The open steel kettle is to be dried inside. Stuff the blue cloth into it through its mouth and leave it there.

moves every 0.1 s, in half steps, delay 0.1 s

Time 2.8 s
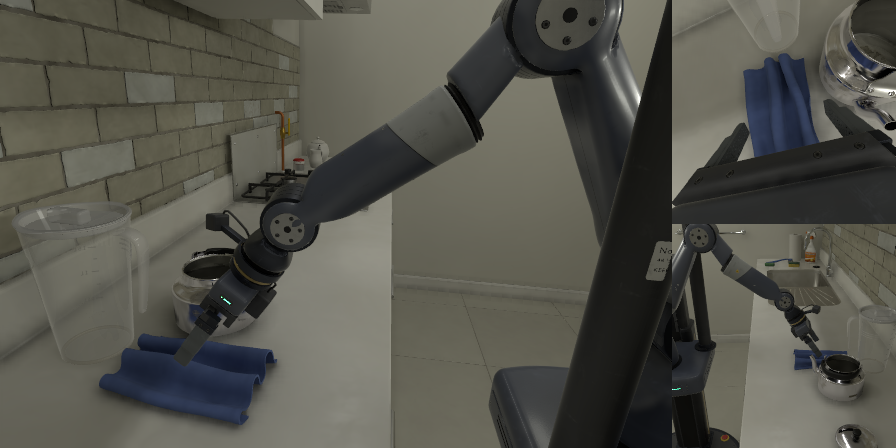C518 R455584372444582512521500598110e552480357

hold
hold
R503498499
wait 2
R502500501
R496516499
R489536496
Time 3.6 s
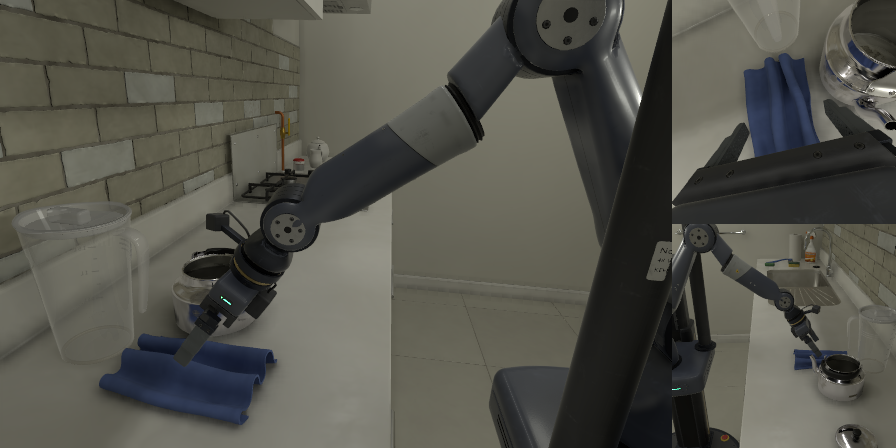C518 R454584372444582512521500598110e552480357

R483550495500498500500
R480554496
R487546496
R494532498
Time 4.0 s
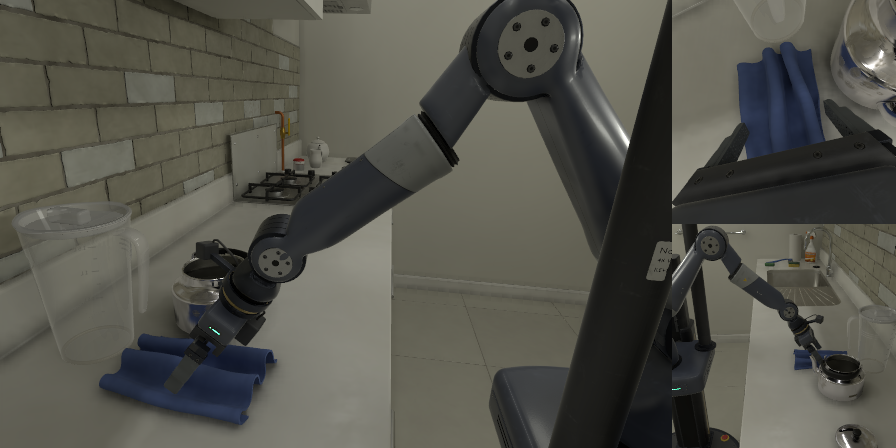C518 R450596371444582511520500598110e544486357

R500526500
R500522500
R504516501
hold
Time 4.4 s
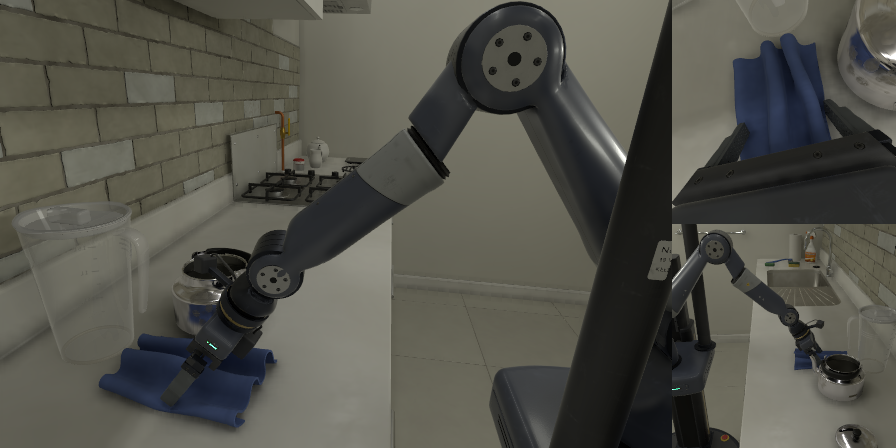C518 R449599371443581511520501598109e541490357

hold
R504516501503500497490
R504516501503500497490
R505516504504500495490
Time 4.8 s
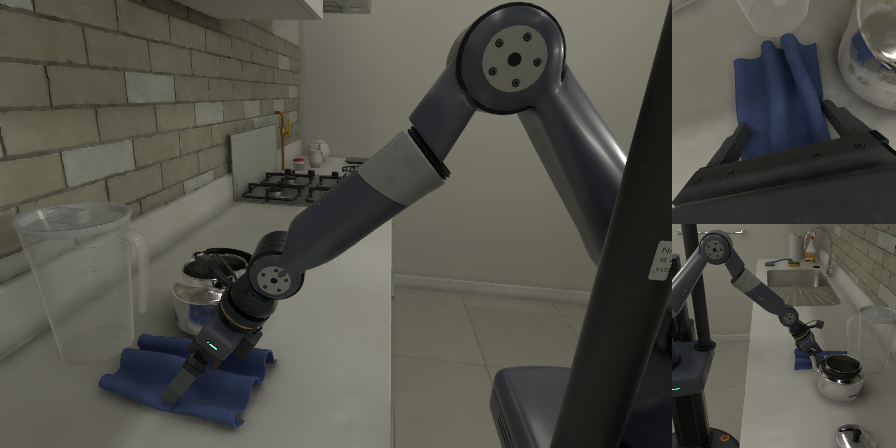C518 R449599370442581510520502598101e541490357

R506516506504500495490
R506516506504500495490
R506516506504500495490
R506516506504500495490
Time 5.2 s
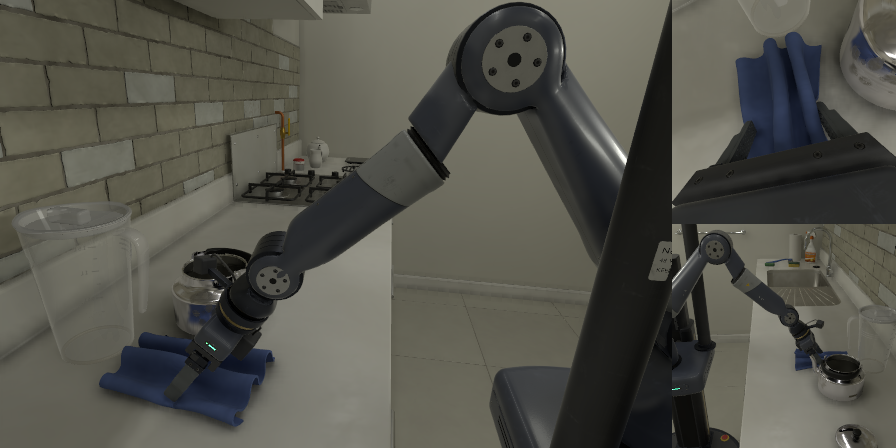C518 R449599370442581510520502598083e541490357

R508516507504500495490
R508516507504500495490
R506516506504500495490
R506516506504500495490
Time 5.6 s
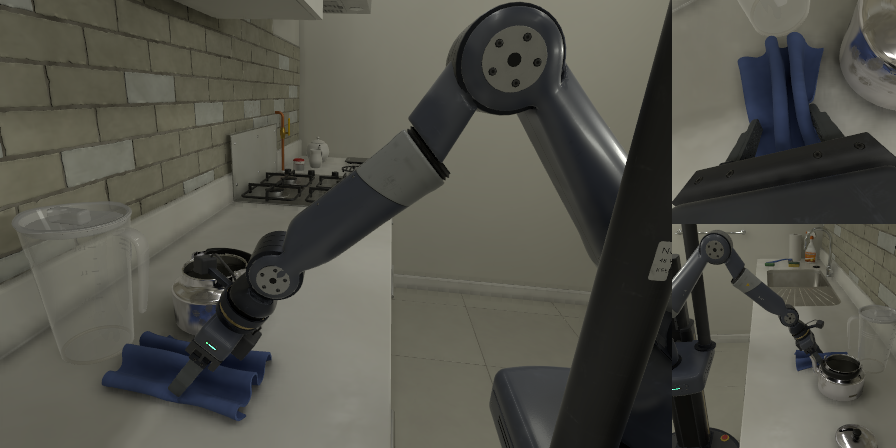C518 R449599370442581510520502598064e541490357

R506516506503500497490
R506516506503500497490
R508516507504500495490
R508516507504500495490
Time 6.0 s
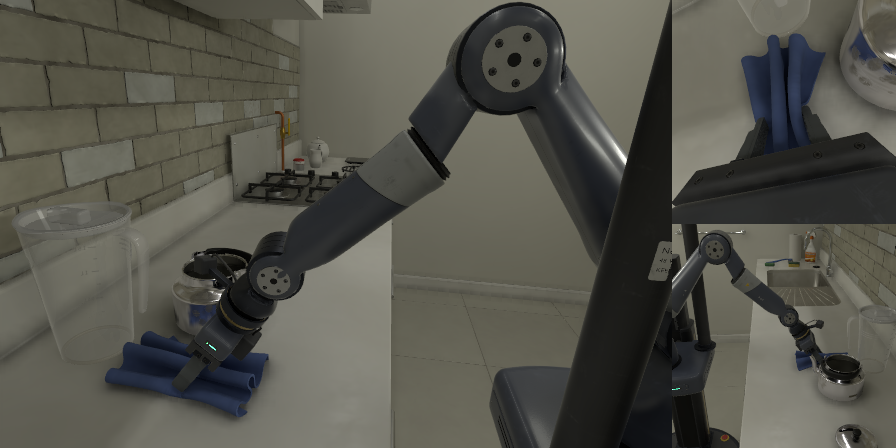C518 R449599370442581510520502598045e541490357

R507516504502500494490
R507516504502500494490
R508516507504500495490
R508516507503500497490
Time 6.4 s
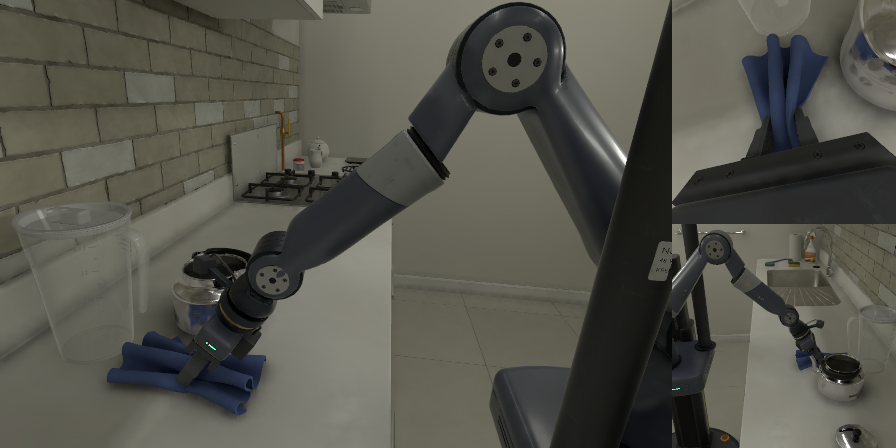C518 R449599370442581510519501598027e541490357

R506516506501500496490
R507516504502502494490
R507516504502502494492
R507516504501500496494
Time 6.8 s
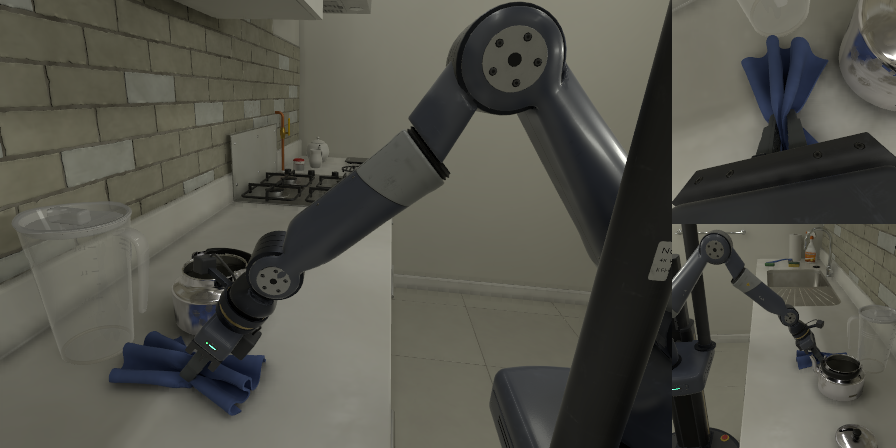C518 R449599370442581511520501598009e541490357

hold
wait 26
R507512504
R508492507500502494500
R508464509499504491500
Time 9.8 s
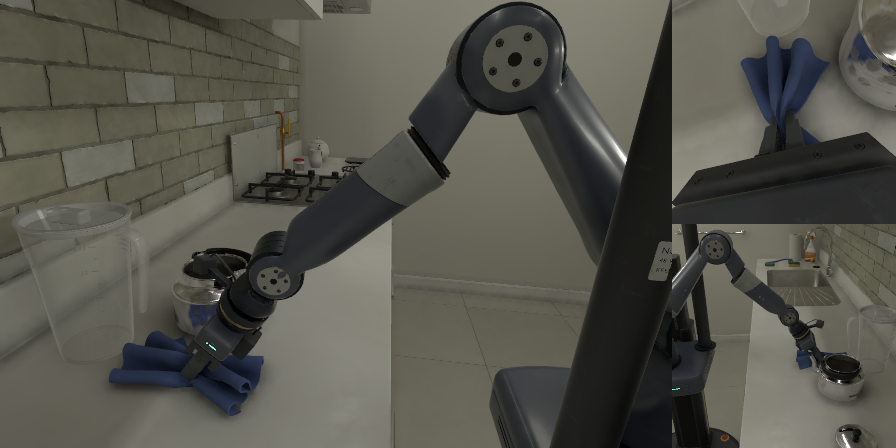C518 R449599370442581511519501598008e541490357

R505430510499504491500
R507408511499504489500
R507404511497504489500
R505402512497506491500
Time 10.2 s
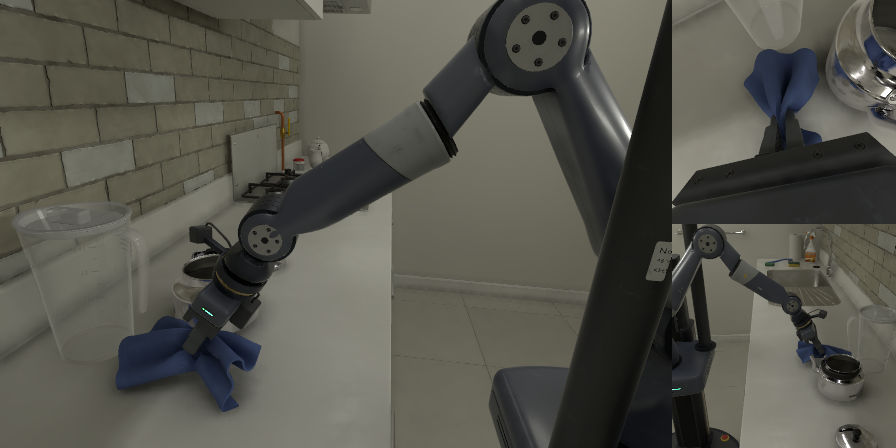C518 R450586372449585512522500597008e547484357

R506404514497506491500
R507406519497506489500
R507412531497506489500
R509418547496506486500
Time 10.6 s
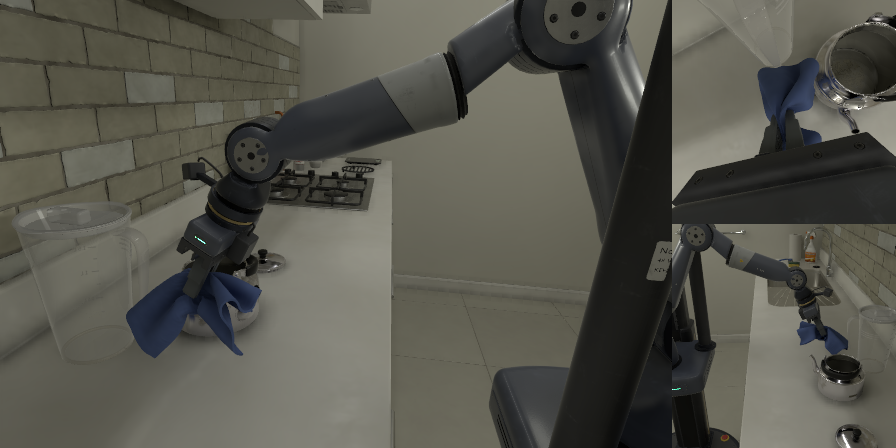C518 R451566375456589511526501596008e554479357

R511438566495508484500
R511456579495510482500
R513472588495510482500
R512484590495510482500
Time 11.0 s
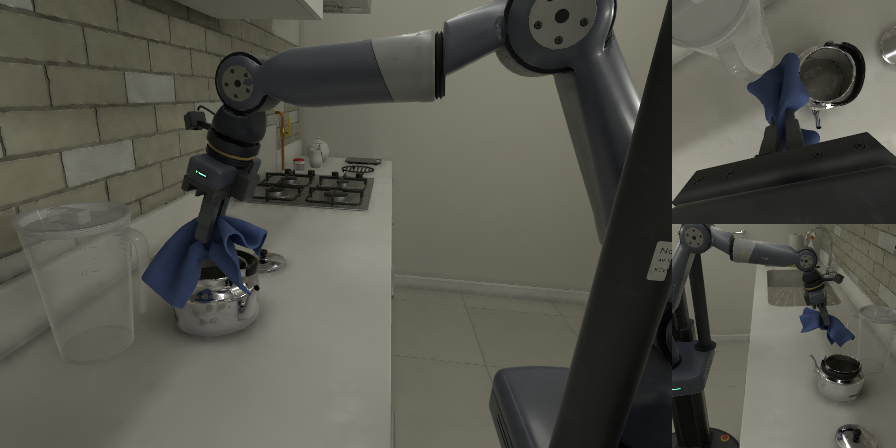C518 R452551389467594510532501595008e553480363

R511492579496508486500
R509496557497504491500
R507496531499502496500
R503498509501502498500
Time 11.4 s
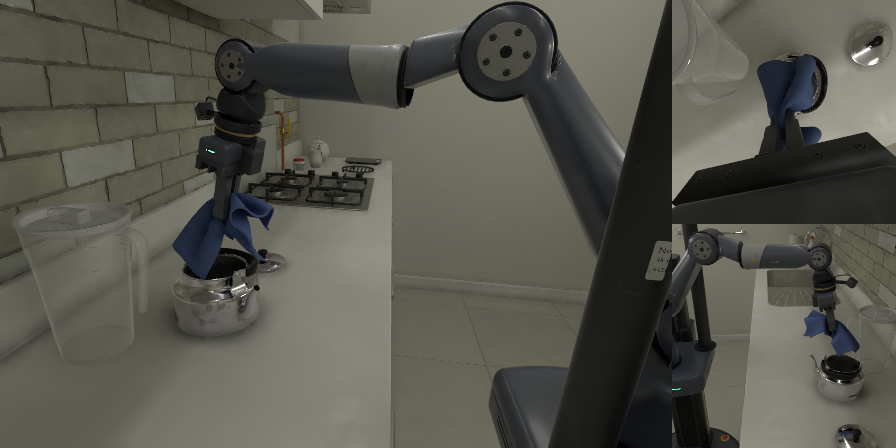C518 R454549406478597508537500593008e547487371

hold
hold
hold
hold
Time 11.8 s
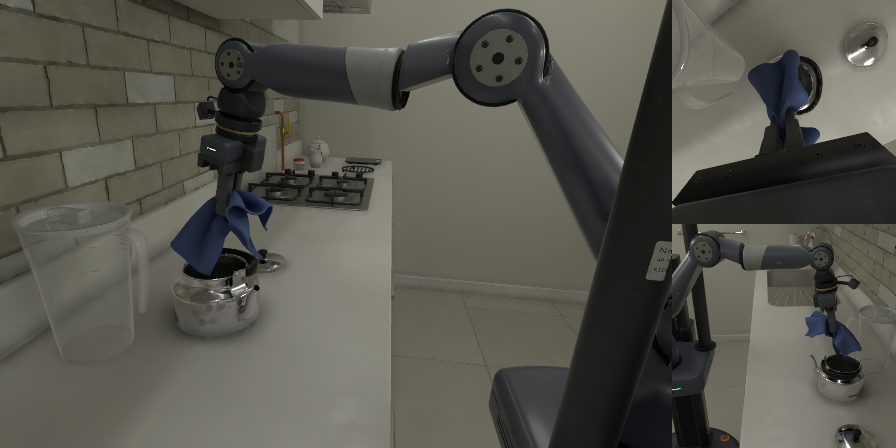C518 R454549407479597509538500593008e546488372

hold
hold
hold
R501524504499500497500
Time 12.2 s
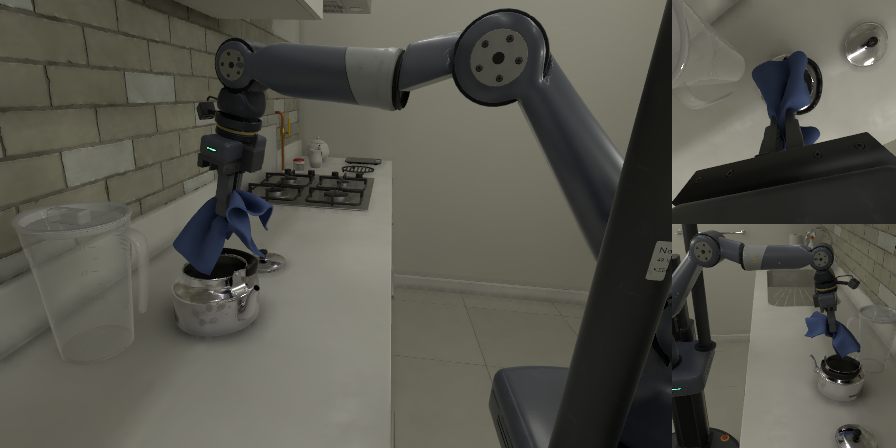C518 R454549407479597509538500593008e546488372

R501552511496500492500
R502570515495500490500
R500574515497500491500
R496566511497500491500
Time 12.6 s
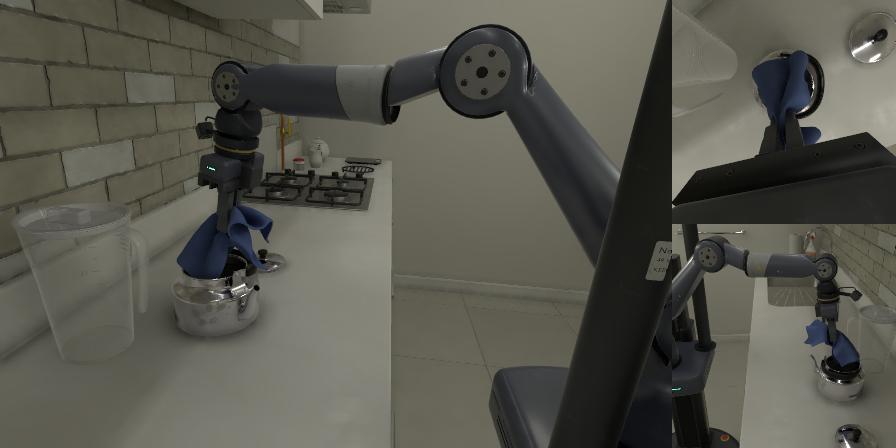C518 R454559409484598506537500593008e543492374

R493558508498500493500
R489554507499502496500
R486552504499502497500
R486552504497500497500
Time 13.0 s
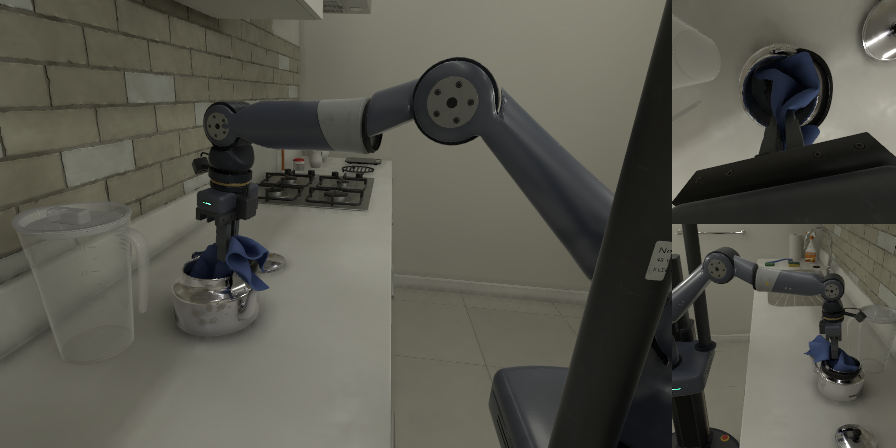C518 R452572411489599505538500593008e537501377

R486552504499500496500
R486552504499500496500
R486550504499500496500
R488546505497500495500
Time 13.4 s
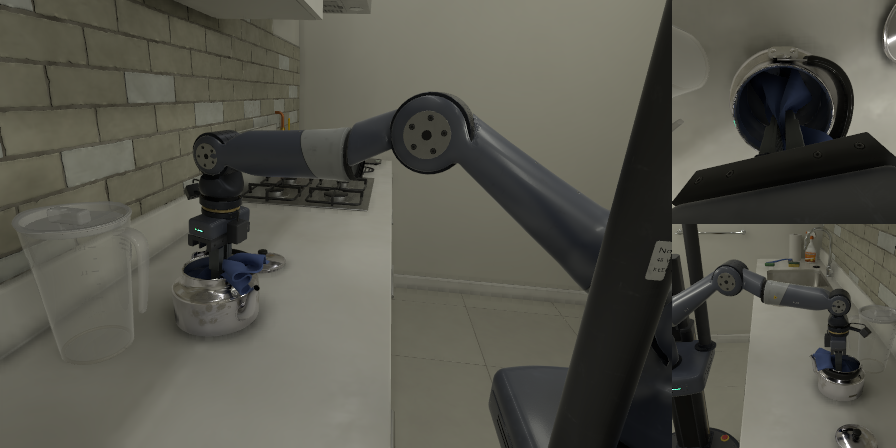C518 R449584412493600503538500593008e531510379

R491542503
R495526503
hold
hold
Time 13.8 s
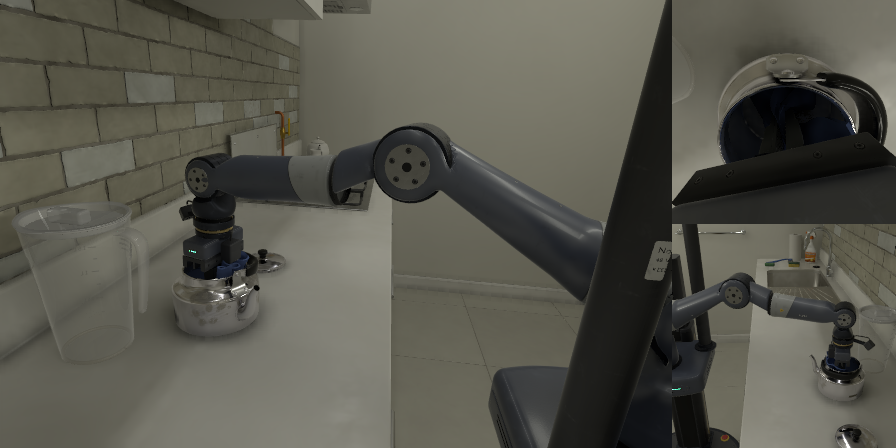C518 R446593413495600502538500593008e527519381

hold
R503498499500500500537
hold
hold
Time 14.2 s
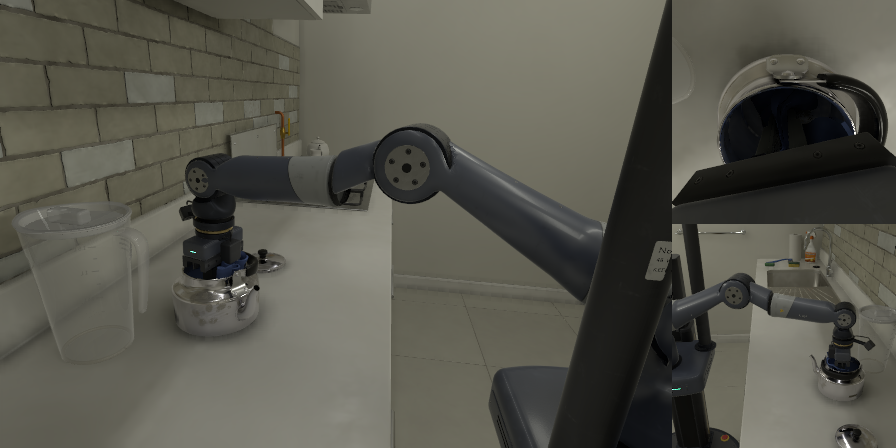C518 R446593413495600502537500593017e527519381

hold
hold
hold
R502496501
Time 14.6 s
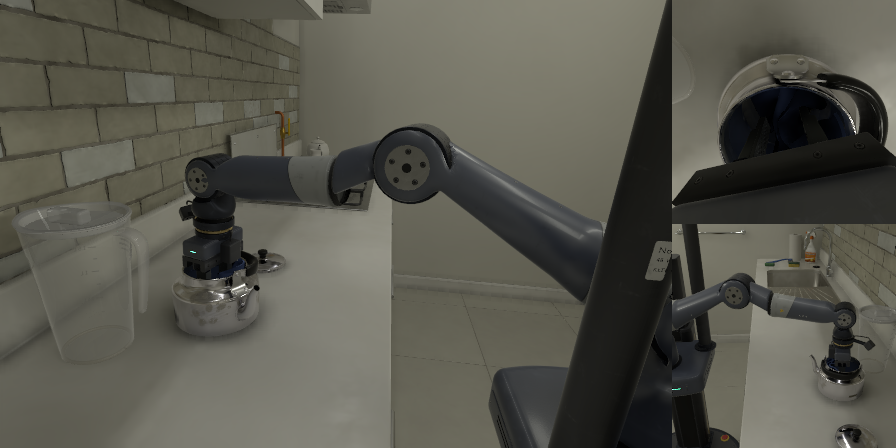C518 R446593413495600502538500593045e527519381

R502478501
R504458499
R504442499
R505434497
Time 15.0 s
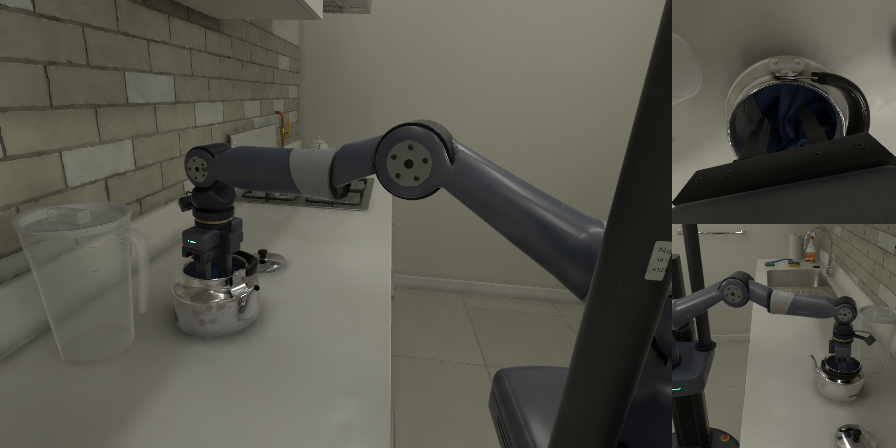C518 R446587413495600502538500593045e528518381

R505430497
R508428496
R519430493
R528432490499500496500
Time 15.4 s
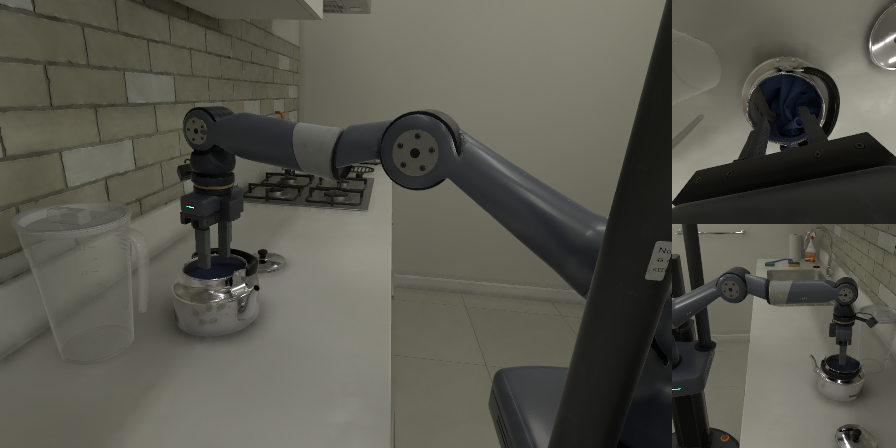C518 R447572413495600502537500593045e529514380

R529442488497500495500
R524462489497500495500
R517478493
hold
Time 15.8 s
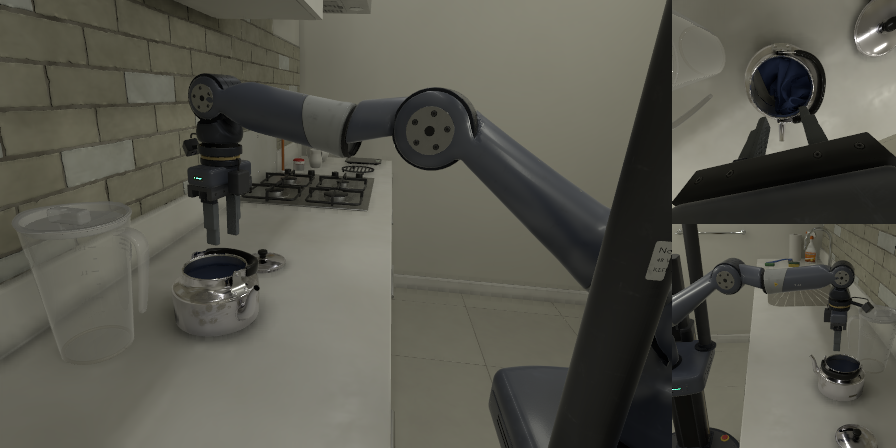C518 R452561411498600501537500593045e532508379

hold
hold
R519482493500500500540
R538464485500500500540
R555446477500500500540
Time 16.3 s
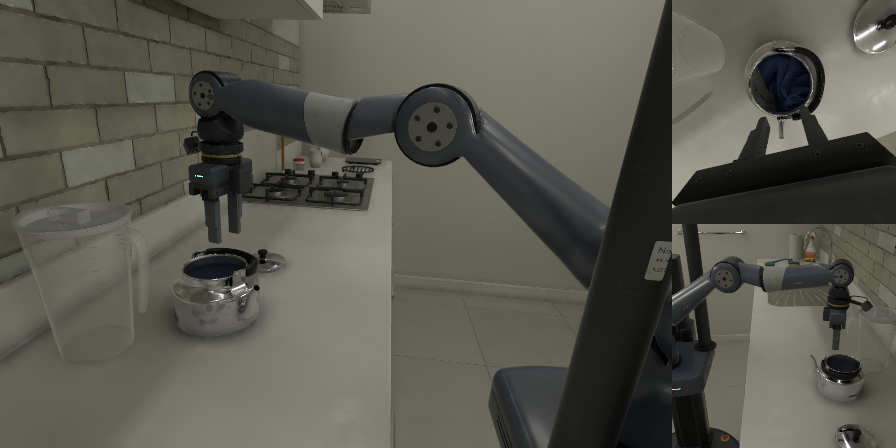C518 R454560410499600501537500593045e534505378

R562440475500500500540
R555444477500500500540
R543460482500500500539
R522480490
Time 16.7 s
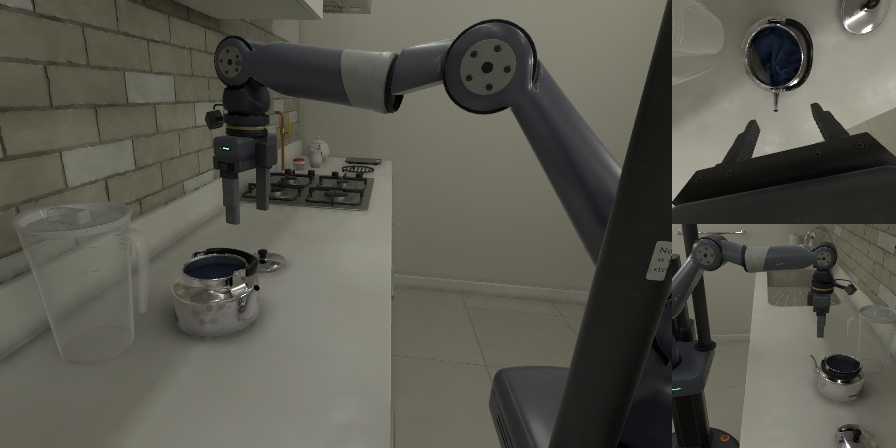C518 R466548405498600501537500593080e546489373

hold
R502498501
hold
hold
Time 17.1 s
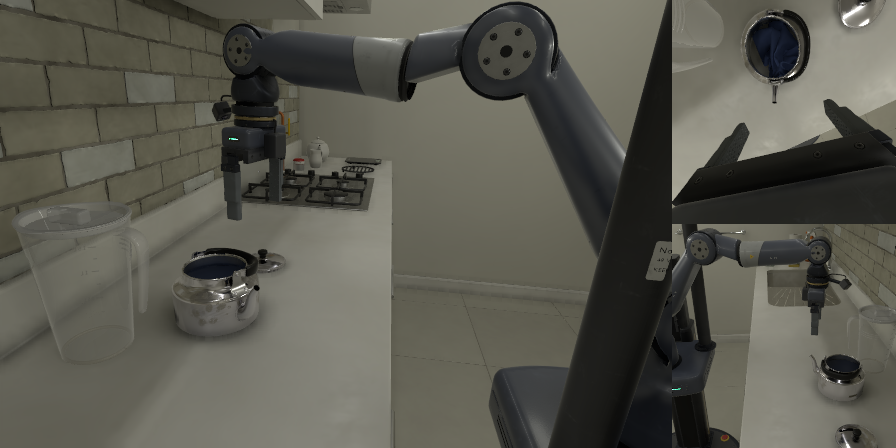C518 R468546404498600501537500593110e548486372

hold
hold
hold
hold
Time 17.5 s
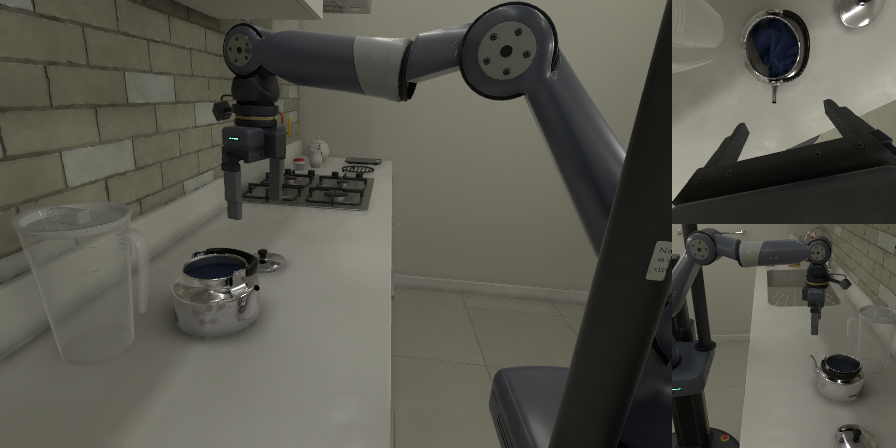C518 R468545404498600501537500593110e548486372

hold
hold
hold
hold
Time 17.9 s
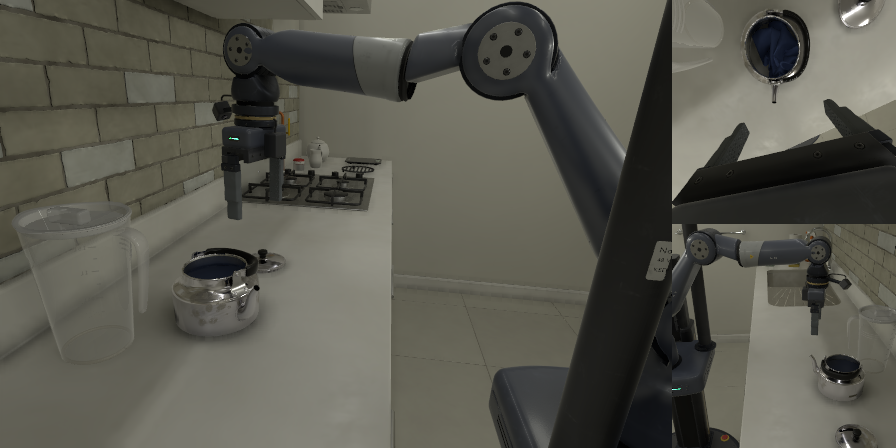C518 R468545404498600501537500593110e548486372

done
